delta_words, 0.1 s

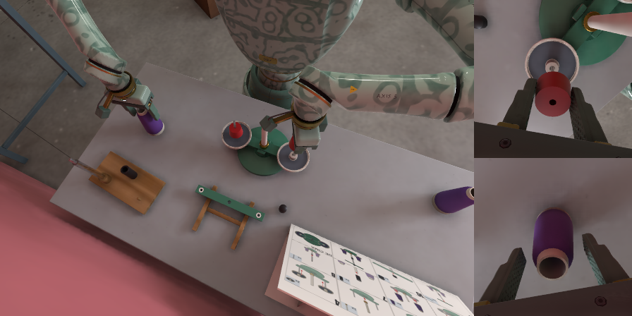R -332 657 412, 2 100 -1, -97 2 25, 67. L 107 604 279, -1 100 0, -2 0 100, 38. Base. Camera 748, -7 93 37, 100 8 0

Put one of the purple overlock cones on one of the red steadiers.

R down 4 away 1 tipaway 0 close 40 L down 6 away 1 close 38 B500500500
